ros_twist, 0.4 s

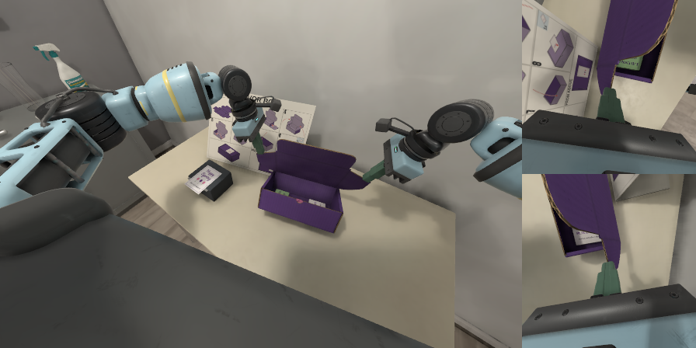R 551 -150 199, 5 31 -95, 100 -1 5, 0. L 553 172 199, 4 -31 -95, -100 0 -4, 0. Base. Head 20 50. Camera 159 26 573, 61 22 -76, 34 -94 0

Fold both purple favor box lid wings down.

right_twist: {linear: {x: -0.025, y: 0.003, z: -0.001}, angular: {x: 0.02, y: 0.01, z: -0.55}}
right_gripper: {position: 0.000}
left_twist: {linear: {x: -0.024, y: -0.003, z: -0.001}, angular: {x: -0.02, y: 0.00, z: 0.53}}
left_gripper: {position: 0.000}
cmd_vel: {linear: {x: 0.001, y: 0.000}, angular: {z: 0.000}}
head: {pan: 0.00, tilt: 0.00}
